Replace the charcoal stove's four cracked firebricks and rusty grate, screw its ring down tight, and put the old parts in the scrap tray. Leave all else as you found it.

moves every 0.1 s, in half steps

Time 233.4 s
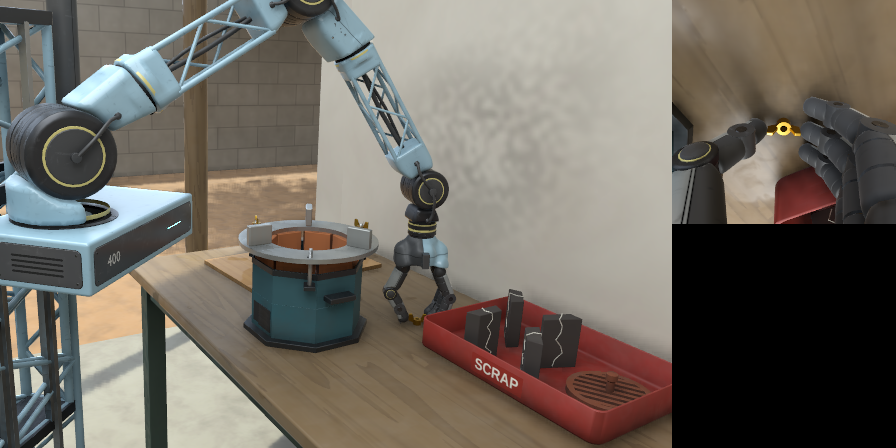C515 R552637588503600500600497504036t500469676i530529678m500528679r470530678e482476570

Rt500501500i500496500m500499500r500495500
Rt500503499i500499500m500497499r500500499
Rt500507497i500498499m500494498r500499499
Rt500512496i500497499m500492498r500498499
hold
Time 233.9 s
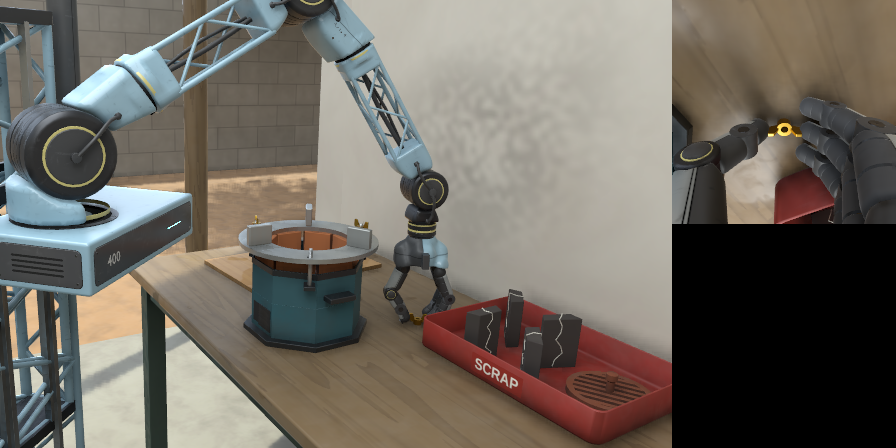C515 R552636588503600500600497504033t500472675i530525677m500529679r470526677e482476570

Ri500497499m500490497r500496499
R500496500i500497500m500488497
R500478500
R498456499i500498500m500487496
R496424498500502500500r500499500
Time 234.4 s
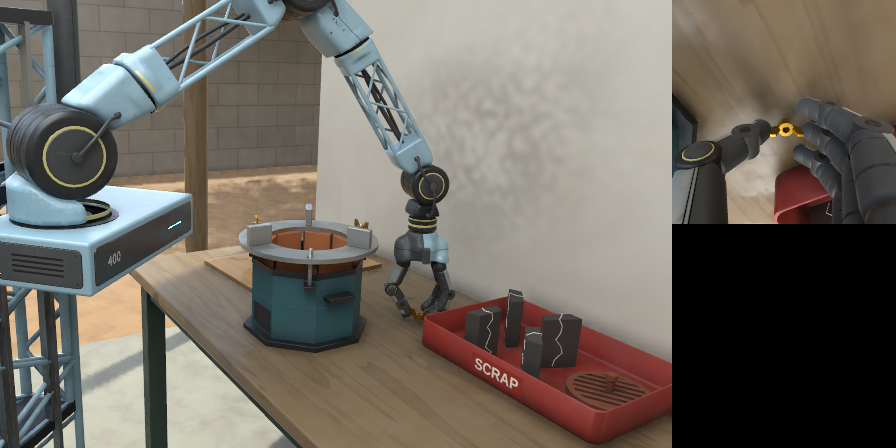C515 R552632588503600500600497504033t500474675i530521677m500530679r470522676e480473569

R494402494500504500500
R490382493500504500500e442428482
R483376489500508500500e435426481
R475376484499512502500e429426475
R463380475499516502500e426426469
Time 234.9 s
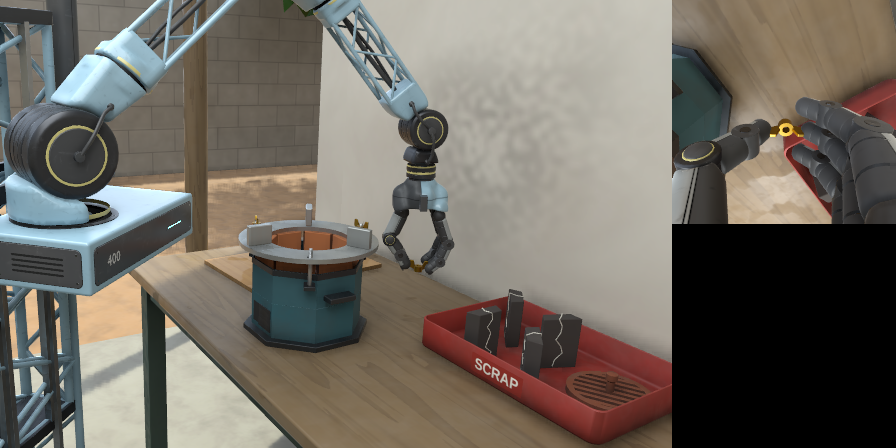C515 R548603586504600500600496498033t500474675i530521677m500530679r470522676e465454563

R449390463499524502500e419428465
R436400454499530502500e414428462
R424412447499536502500
R416422441499540502500
R407440436499544502500
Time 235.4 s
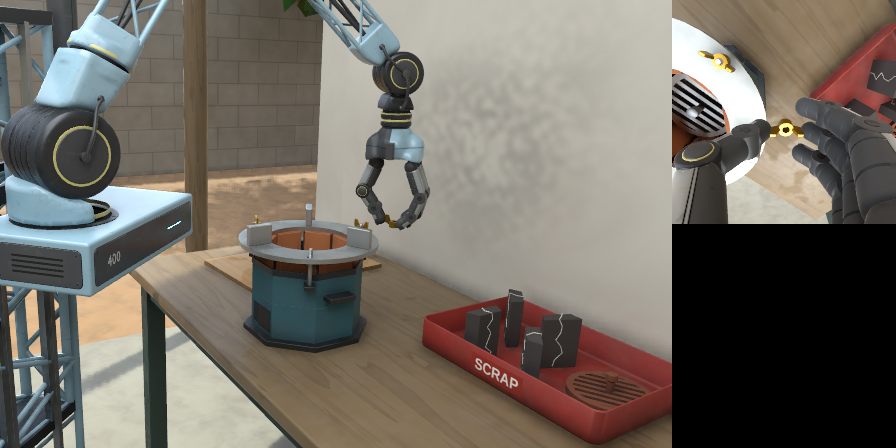C515 R531577574504600500595496470033t500474675i530521677m500530679r470522676e442435552

R402458433499546502500
R397482430499548502500
R394502427497550501500
R398516429497548501500
R406520435498544504500
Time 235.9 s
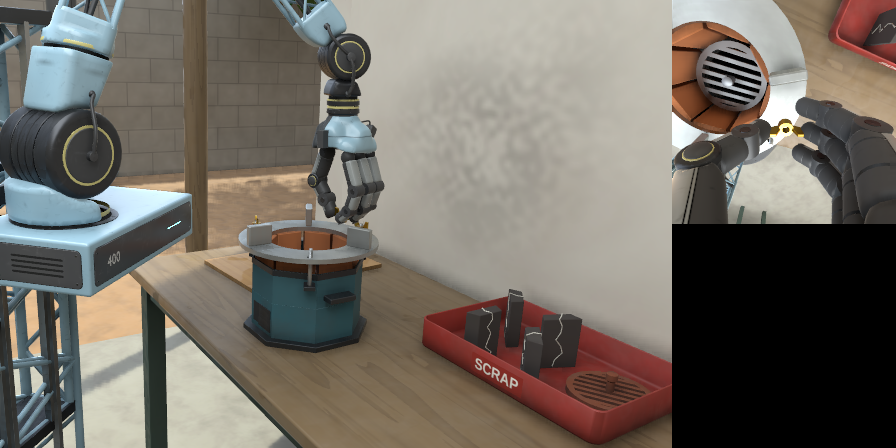C515 R504573556504600498574496433033t500474675i530521677m500530679r470522676e422424536

R427520449498534504500
R450516466499524502500
R475508484
R492502493499504502500
Rt500508498m500486496
